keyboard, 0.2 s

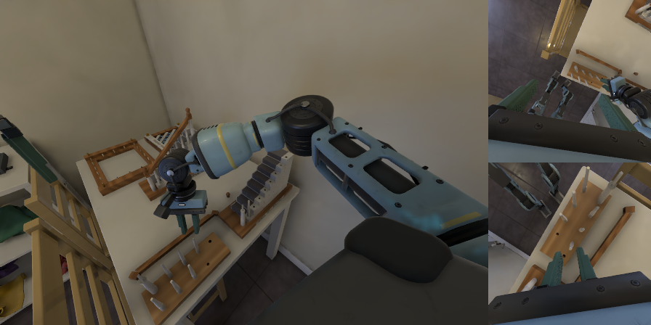R -159 452 259, 2 97 -26, -100 1 -3, 26. L -320 158 126, 0 100 0, 54 0 84, 110. Base. Head -29 38. Camera 609, 0 62 79, 100 0 0

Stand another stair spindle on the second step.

R> f18 s2
